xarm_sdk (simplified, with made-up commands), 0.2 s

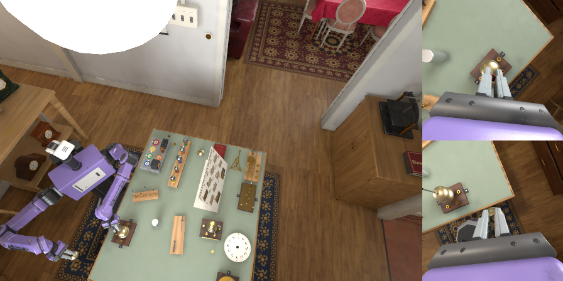R 479 -325 256, 42 15 -89, 34 -94 0, 15. L 522 -56 208, 32 -15 -93, -43 -91 0, 12. Base. Camera 1100 188 1795, -34 37 -86, 70 71 3
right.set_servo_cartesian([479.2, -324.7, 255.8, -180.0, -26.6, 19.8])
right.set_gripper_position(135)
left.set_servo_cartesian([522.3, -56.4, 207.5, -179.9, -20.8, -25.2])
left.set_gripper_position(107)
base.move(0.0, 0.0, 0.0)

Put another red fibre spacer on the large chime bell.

right.set_servo_cartesian([478.8, -324.4, 256.2, -180.0, -26.7, 19.8])
right.set_gripper_position(3)
left.set_servo_cartesian([523.8, -56.9, 200.8, -179.9, -21.0, -25.2])
left.set_gripper_position(1)
